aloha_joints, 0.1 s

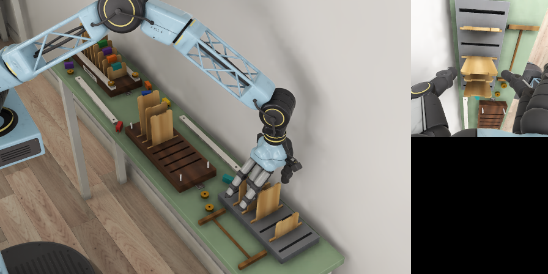R joints 29 54 -18 73 18 56 126, 697 -519 147, 0 0 -100, -100 -7 0, 93, tips 0 -59 176, 30 125 157, 0 57 178, -30 125 157. Torso joints 568. Base. Camera -60 -1420 1284, 40 66 -63, 86 -51 0
[0.500, 0.937, -0.322, 1.282, 0.315, 0.969, 2.196, 0.61, 0.000, -0.059, 0.176, 0.030, 0.125, 0.157, 0.000, 0.057, 0.178, -0.030, 0.125, 0.157, 0.568, 0.000, 0.000, 0.000]

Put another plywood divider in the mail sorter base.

[0.501, 0.950, -0.320, 1.288, 0.320, 0.950, 2.193, 0.49, 0.000, -0.049, 0.176, 0.030, 0.124, 0.157, 0.000, 0.046, 0.178, -0.030, 0.125, 0.157, 0.568, 0.000, 0.000, 0.000]
